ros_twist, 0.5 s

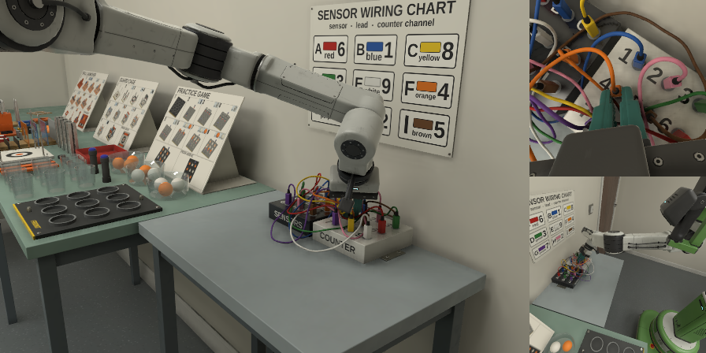R 937 19 66, 35 42 -84, 77 -64 0, 11. Base. Camera 289 -680 418, 50 82 -28, 85 -52 0

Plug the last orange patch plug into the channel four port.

twist: {linear: {x: 0.000, y: 0.000, z: 0.000}, angular: {x: 0.00, y: 0.00, z: 0.00}}
gripper: {position: 0.022}
cmd_vel: {linear: {x: 0.000, y: 0.000}, angular: {z: 0.000}}
